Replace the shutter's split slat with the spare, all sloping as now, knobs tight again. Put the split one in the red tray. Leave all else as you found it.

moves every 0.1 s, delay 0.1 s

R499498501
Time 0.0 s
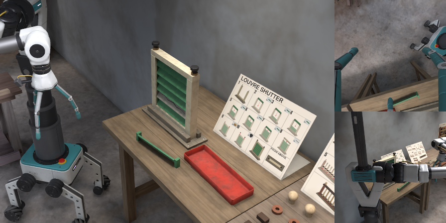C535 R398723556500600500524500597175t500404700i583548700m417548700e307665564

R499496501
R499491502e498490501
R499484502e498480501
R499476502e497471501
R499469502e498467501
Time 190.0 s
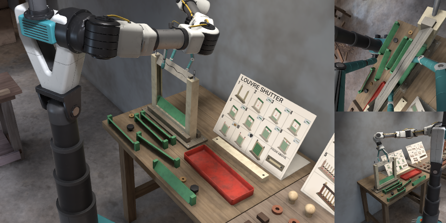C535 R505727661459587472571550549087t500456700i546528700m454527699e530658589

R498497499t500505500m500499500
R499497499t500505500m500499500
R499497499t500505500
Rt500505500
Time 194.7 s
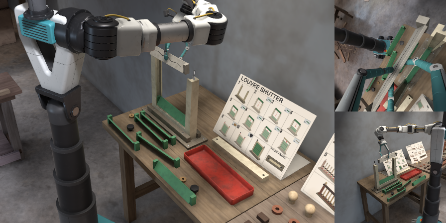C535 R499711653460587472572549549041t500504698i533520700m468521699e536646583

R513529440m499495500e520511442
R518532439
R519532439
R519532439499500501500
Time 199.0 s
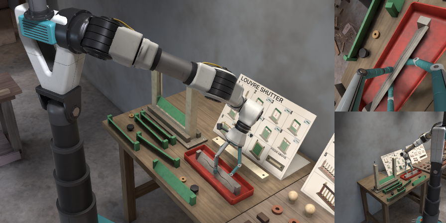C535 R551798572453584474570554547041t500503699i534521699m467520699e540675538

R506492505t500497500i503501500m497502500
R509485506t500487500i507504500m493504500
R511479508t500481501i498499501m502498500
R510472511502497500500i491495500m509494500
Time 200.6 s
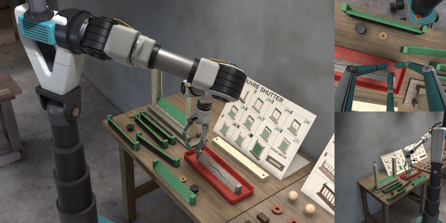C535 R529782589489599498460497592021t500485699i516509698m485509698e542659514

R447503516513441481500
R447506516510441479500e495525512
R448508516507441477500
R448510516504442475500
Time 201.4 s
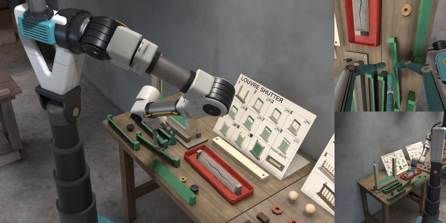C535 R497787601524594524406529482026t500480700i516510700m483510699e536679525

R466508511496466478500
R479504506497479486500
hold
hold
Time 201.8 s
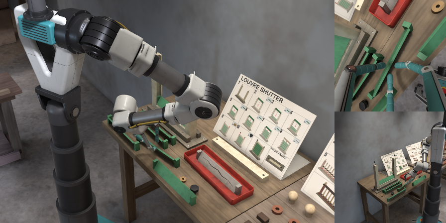C535 R486789606536587533434549443026t500480700i516510700m483510699e531691539

hold
hold
R501505503
R504512506500501500500
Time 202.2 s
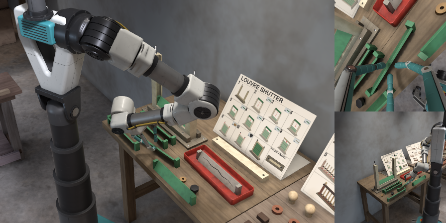C535 R486790606537586534437550441026t500480700i516510700m483510699e530692540

R508522510
R511528512
R510525510
R507517507
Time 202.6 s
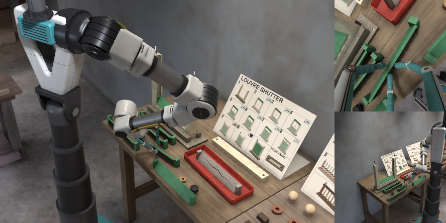C535 R489797609537586534436550442026t500480700i516510700m483510699e529693541

R503509503
R501503501
hold
Rt500504500i497498500m502499500
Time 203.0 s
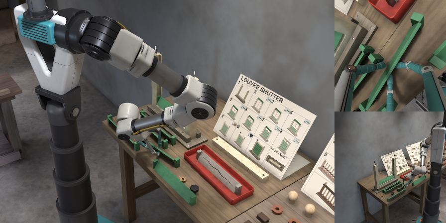C535 R490800611537587534436550442026t500480700i516510700m483510699e528694542

Rt500509500i495497500m507496500
Rt500506500m509495500
Rt500506500i495497500m504498500
Rt500504500i495497500m504498500
Rt500507498i493495497m507496497
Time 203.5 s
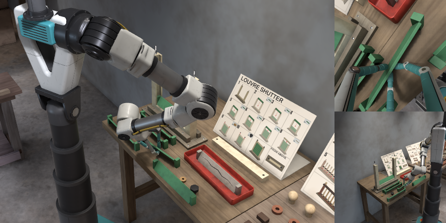C535 R490800611537587534436550442012t500488700i511507700m490506700e528694542

Rt500513494i487492493m515491493
Rt500516493i484489492m517489492
Ri487489493m512489493
Rt500515494i488488494m512487494
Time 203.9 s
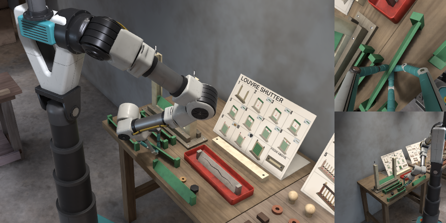C535 R490800611537587534436550442003t500491699i505506698m496506698e528694542

Rt500516494
Rm511487494
Rt500515494
hold
Ri489487494m511486494
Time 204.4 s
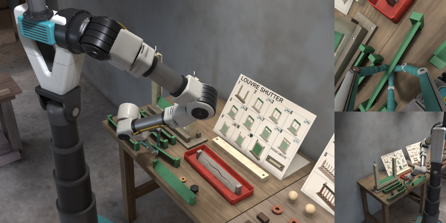C535 R490800611537587534436550442003t500491699i505505697m496505698e528694542

R499495500
R499489500
R500477501i490488494m510486494
R502464502e512482496
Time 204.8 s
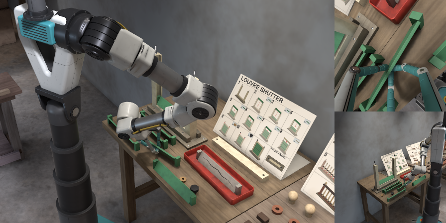C535 R490799611537587534436550442002t500490699i505504697m496504698e529694542

R509452507501507504500
R519445514504521512500
R526442522507535520500t500517494m508486494
R530442527508544524500
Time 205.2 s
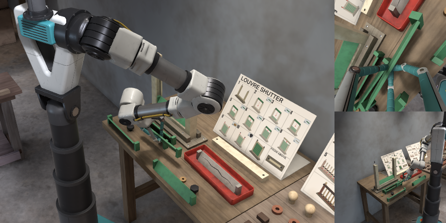C535 R494784613534588531426546451002t500489699i505504697m496504698e533687540

R523440531507548526500i491488495e517466492
R510439533506551525500e513474504
R495438533504551524500e509481517
R483439532502551522500
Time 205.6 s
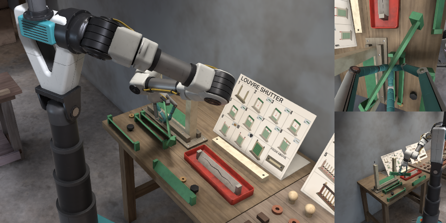C535 R501765623522595523403522503002t500489699i505504697m496504698e539676537

R475440531500550521500t500517493i492488495m507486494
R472441531498549519500
R471441531497549518500
R472441531495550516500
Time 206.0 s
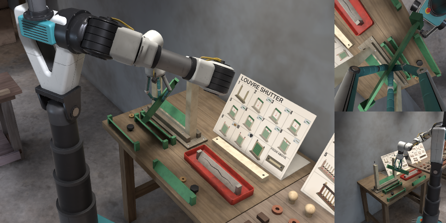C535 R493746633510598514418500557002t500489699i505503697m496503697e540674547

R471441530494550515500t500518493i493488495m506486495
R471442530492550514500e492488549
R472442530490551514500e495476547
R475442531488553513500e496465547
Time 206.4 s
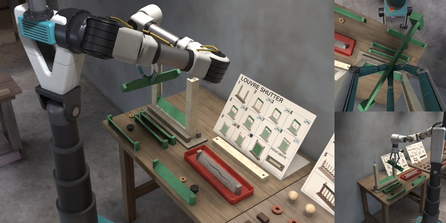C535 R483727642498600505462494592002t500489699i505503697m496503697e537672564

R486447531486556512500e500457537
R503456530483558510500i494487496m505486495e500461528
R525470526481559509500e502472513
R545485521480557507500e503483503
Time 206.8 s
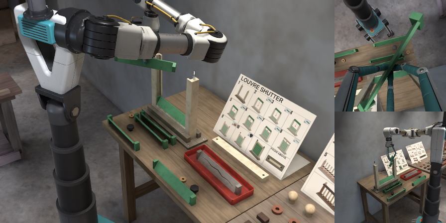C535 R479711652484599494525510596002t500489699i505503697m496503697e536660578

R558498518481551506500
R561505517483543504500e503487500
R556509518487531502500e501484505
R547510520492518500500e497487512
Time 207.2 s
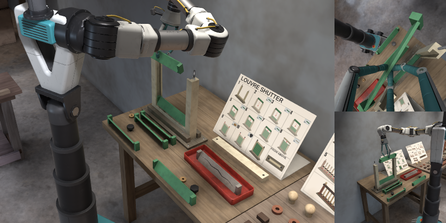C535 R497710658471595485570531564002t500489699i505503698m495503697e537655579

R535511519e495493513
R524511515
R514509509
hold
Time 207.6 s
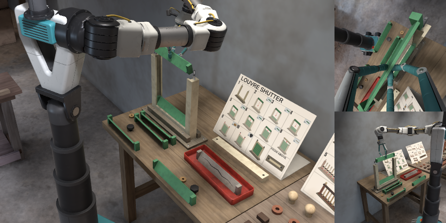C535 R508714664469594484577535554002t500489699i505503698m496503697e536652583

hold
hold
R498499500
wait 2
R499503500501501502500
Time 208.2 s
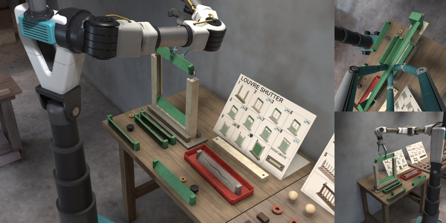C535 R510715664470594484577534555002t500489699i505503698m496503697e535652584

R499507501502501503500
R499509501501501503500
R499508500
R498505499500501501500t500519492m504486496
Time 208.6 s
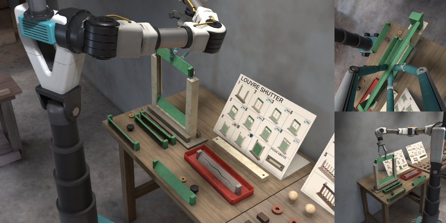C535 R510717665467593485576535554002t500489699i505503698m496503697e535654583

R497503498500502501500
R498503499499501503500
R500505499498501505500t500517494i485492493m515491493
R501504499
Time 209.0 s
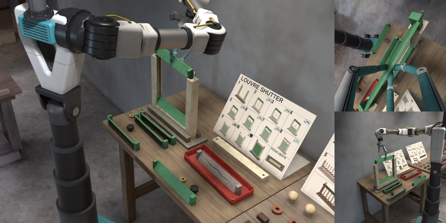C535 R509719664465592485576537553002t500489699i505503698m495503698e535655583

R502503498498500502500
R500502498498499500500i486489493m514489493
R499503499497499498500i486490493
R497503500497499498500
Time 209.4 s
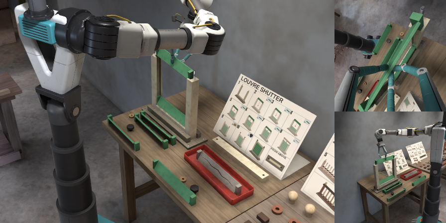C535 R510721664462591483575541552002t500490698i505504698m496504697e535656584

R496502500497499499500
R498502501496499502500
R500504502493499506500m514488493
R502506504492499509500m514490493
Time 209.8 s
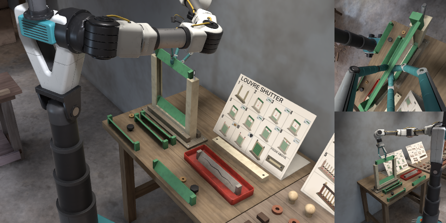C535 R510721664462590479574543551002t500490698i504504697m496504697e533656586

R502507504492500509500
R501504503495500507500
hold
hold
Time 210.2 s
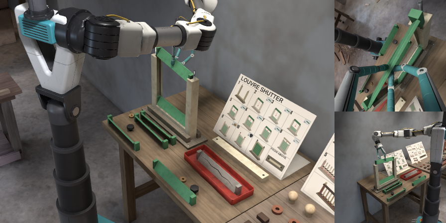C535 R510723665454584472569554548002t500490698i504504697m496505697e528657594

hold
R498499499500500499500
hold
hold
hold
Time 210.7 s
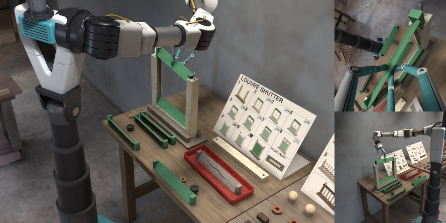C535 R510724665454584471569554548002t500490698i504504697m496505697e527657594

hold
hold
R498498499
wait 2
R498491499e501491502
R498484499e503483502
R498478500e503481502
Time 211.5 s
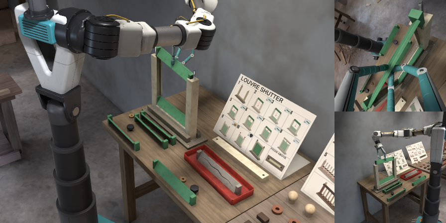C535 R510723665454584471569554548002t500490698i504504697m496505697e528656594

R498478499e502486503
R498483499e501491502
hold
hold
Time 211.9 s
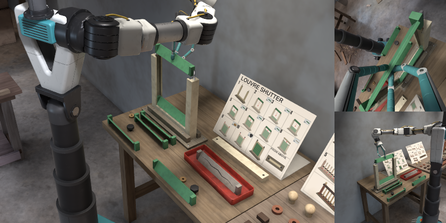C535 R510716665454584471569554548002t500490698i504504697m496505697e529651594

hold
hold
R497497499503500496500
R495495498507501491500
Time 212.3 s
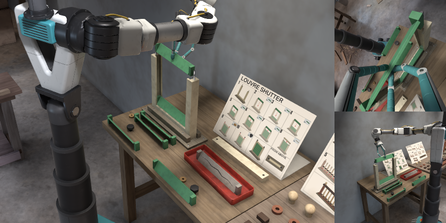C535 R510716665454584471569554548002t500490698i504504697m496505697e529650594

R494493496510501487500
R493494495510501487500
R494499496508501491500
R496506499
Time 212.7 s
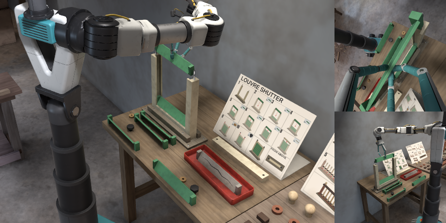C535 R510715664466592480576540552002t500490698i504504697m496505697e534649587

R498509500
R498508500
R497505499
R497502498500501500500
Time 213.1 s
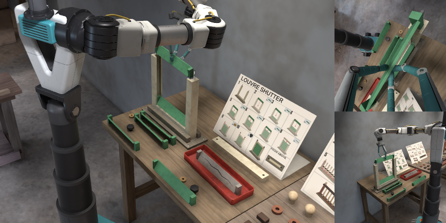C535 R509718665467593483577536552002t500490698i504504697m496505697e535650584

R498503499499501502500
R500505499498501504500
R501504499498500504500
R502502498
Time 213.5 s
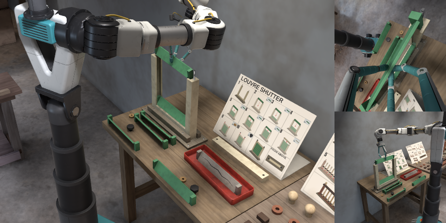C535 R509720664465592482577539551002t500490698i504504697m496505697e535651585

R500502498498500500500
R498503499497500498500
R497503500497499498500
R497502500497498499500
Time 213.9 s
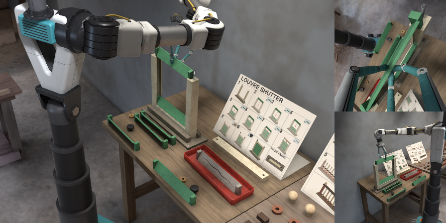C535 R510721664465591480576541550002t500490698i504504697m496505697e534652586

R499502501495498502500
R500504502493499506500
R501505504491500509500
R502506504492500509500
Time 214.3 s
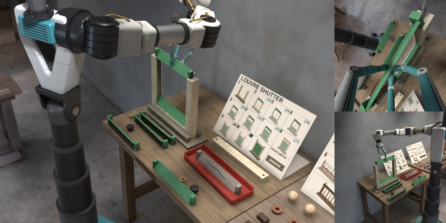C535 R510722664462589474574546549002t500490698i504504697m496505697e532652590

R500503502495500507500
hold
hold
hold
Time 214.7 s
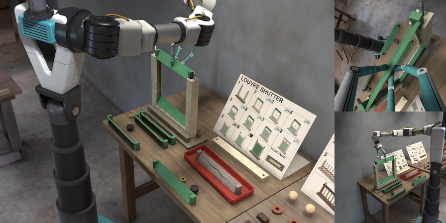C535 R510723665455584469570555546002t500490698i504505697m496505697e527654596

hold
Rt500512496i490492495m511492495
Rt500504499i496497499m504497499
Rt500499500i501500500m499500500
R498498499t500499500i501501500m499501500
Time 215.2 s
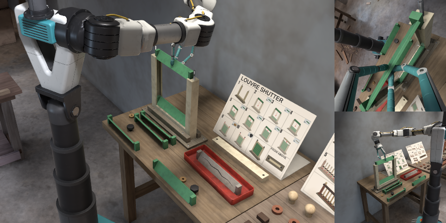C535 R510723665455584469570555546004t500489699i505505698m496505698e527654596

Rt500498500i502501500m498501500
Rt500498500i502501500
Rt500497500i503501500m497501500
Rt500498499m497501499
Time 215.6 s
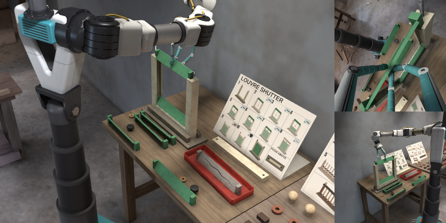C535 R510723665455584469570555546009t500486699i507507698m494507698e527654596

Rt500500499
Rt500501500
hold
Ri500499499m500499500
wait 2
R496498497t500497500i504501500m496501501
R493498495501500499500t500490500i512505501m487505501
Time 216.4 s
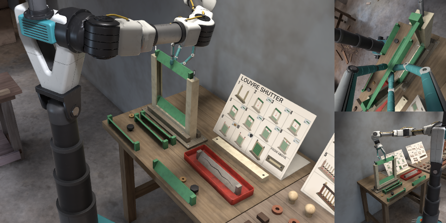C535 R510723664455584469570555546013t500486699i509508697m491508697e527654596

R491498494t500484501i520509502m479509502
R490498493501499499500t500482501i525511501m474511501
R490498494501499499500t500482501i527513500m473512500
R490499494t500482500i516509500m473512498
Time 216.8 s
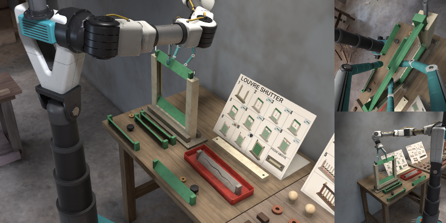C535 R508723663456584470570554547052t500470699i528517699m471518699e529654593

R490499494501500499500t500482500i512507500m475512497
R490500494501500499500t500483499i510506500m479511497e505499493
R490500494502500499500t500483500i515507500m494505501
R490500494t500483500i519509499m499503502
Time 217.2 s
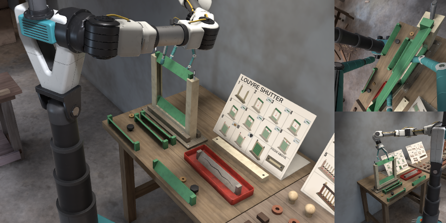C535 R505723661457585470571552547106t500447700i548530699m439533697e531654591

R491500494501499499500t500483501i522510499m498503503
R491502494501499499500t500483500i522511498m491505502
R493508495t500484500i513507500m485507501
R496516497i502502501m486505500
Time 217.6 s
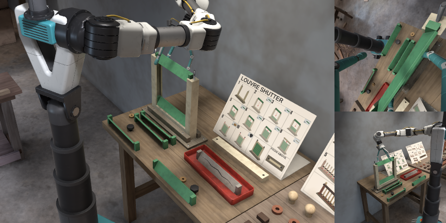C535 R503724660458586471571551549147t500424700i574542698m433540699e532654588

R498526499i496498502
R498535500i495497502m498500500
R498540500i497498501m504498500
R499541499m505498500
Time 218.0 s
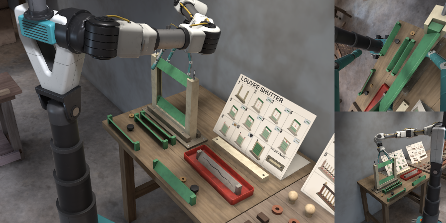C535 R502732659458586471571551549165t500414700i576544699m419546699e531658588

R498541499i499499500m504498500
R499541499m502499500e490517506
R499541500e489516506
R499542500e488516507
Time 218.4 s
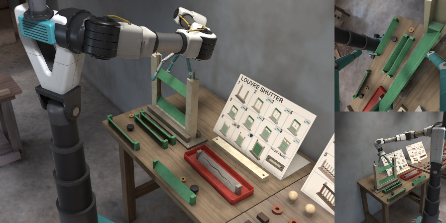C535 R502746659458586471571551549160t500414700i574543700m425544699e528665589

R499542500
R499541499
R499538499i501500500
R499534499
